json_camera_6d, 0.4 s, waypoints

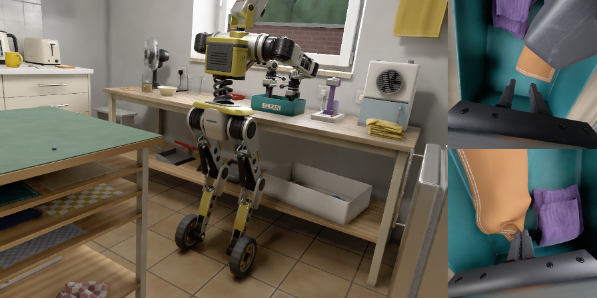R 411 -245 2085, -8 96 28, 53 -19 82, 2. L 287 -329 2168, -8 96 28, -54 19 -82, 29. Base. Camera 1121, 8 -96 -28
{"right": {"position": [0.411, -0.245, 2.085], "rotation": [-0.842, -0.217, 0.494, 0.533, -0.193, 0.824], "gripper": 0.002}, "left": {"position": [0.287, -0.329, 2.168], "rotation": [0.839, 0.216, -0.499, -0.538, 0.194, -0.820], "gripper": 0.029}, "base": [0.000, 0.000, 0.000]}

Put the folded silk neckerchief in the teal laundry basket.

{"right": {"position": [0.408, -0.270, 2.080], "rotation": [-0.842, -0.216, 0.495, 0.534, -0.194, 0.823], "gripper": 0.000}, "left": {"position": [0.287, -0.329, 2.168], "rotation": [0.839, 0.216, -0.499, -0.538, 0.195, -0.820], "gripper": 0.029}, "base": [0.000, 0.000, 0.000]}
